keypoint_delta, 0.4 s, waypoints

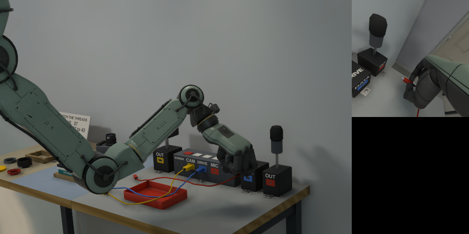R 147 559 1579, 9 99 6, 78 -3 -63, 0, tips 24 42 129, 25 67 131, 8 54 76, -13 52 68. Base. Camera 649, -1 23 97, 100 6 0

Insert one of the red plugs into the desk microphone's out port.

R553548515497499506498500495t502520489i504481487m500500500r500500500 B500500500
